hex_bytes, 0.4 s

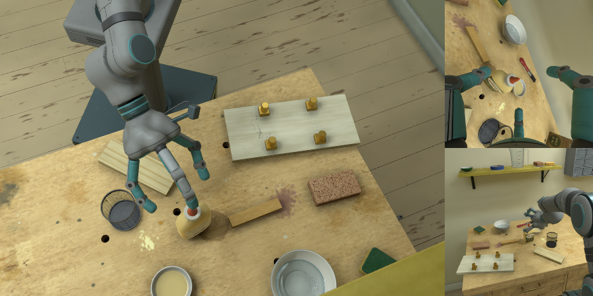R -64 817 264, 45 57 -69, -57 -41 -71, 128, tips 0 -74 179, 64 37 179, -64 37 179. Camera 1003, 2 91 41, 100 -2 0

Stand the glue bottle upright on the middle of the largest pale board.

74D780A8782B8137E14D2800800800800800800800800800
